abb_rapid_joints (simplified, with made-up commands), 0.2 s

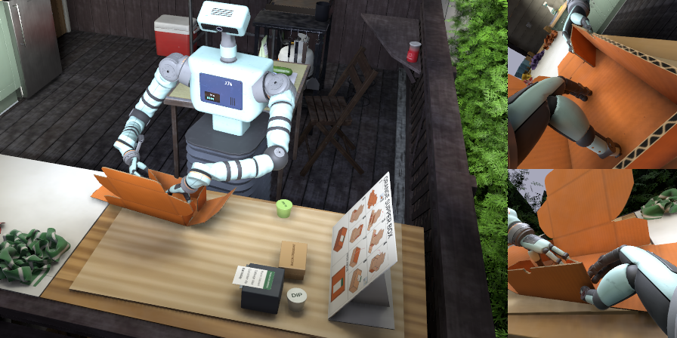R joints 7 34 -14 110 89 -46 43, 438 -127 48, -1 92 -38, 100 2 1, 12, tips 12 29 101, 18 51 102, 3 56 103. L joints 58 29 -48 75 107 -78 -26, 508 28 22, 2 -2 -100, -2 100 -2, 81, tips 13 8 103, 18 -89 104, 3 -89 105. Torso joints 304. Base. Camera 1875 840 1263, -77 -30 -56, -38 92 4
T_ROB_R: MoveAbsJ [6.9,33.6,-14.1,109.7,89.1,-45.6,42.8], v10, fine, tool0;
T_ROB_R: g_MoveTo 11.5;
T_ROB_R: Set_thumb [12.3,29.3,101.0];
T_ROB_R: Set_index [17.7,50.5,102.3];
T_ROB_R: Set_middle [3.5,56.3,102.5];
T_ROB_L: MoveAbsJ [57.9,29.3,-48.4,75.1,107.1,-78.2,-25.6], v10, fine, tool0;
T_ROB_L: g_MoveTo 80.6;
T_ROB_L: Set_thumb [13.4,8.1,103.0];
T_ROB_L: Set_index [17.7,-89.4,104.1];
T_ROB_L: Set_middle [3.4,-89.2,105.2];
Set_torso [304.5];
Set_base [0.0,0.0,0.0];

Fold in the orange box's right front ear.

T_ROB_R: MoveAbsJ [7.4,32.5,-15.2,110.1,86.2,-45.3,44.8], v40, fine, tool0;
T_ROB_R: g_MoveTo 0.0;
T_ROB_R: Set_thumb [16.3,52.3,91.0];
T_ROB_R: Set_index [16.5,39.4,97.6];
T_ROB_R: Set_middle [3.5,50.7,100.8];
T_ROB_L: MoveAbsJ [58.2,28.5,-49.3,73.5,106.7,-78.9,-25.7], v40, fine, tool0;
T_ROB_L: Set_thumb [13.5,5.0,103.8];
T_ROB_L: Set_index [17.4,-88.6,104.4];
T_ROB_L: Set_middle [4.5,-87.3,106.9];
Set_base [0.0,-0.1,0.0];
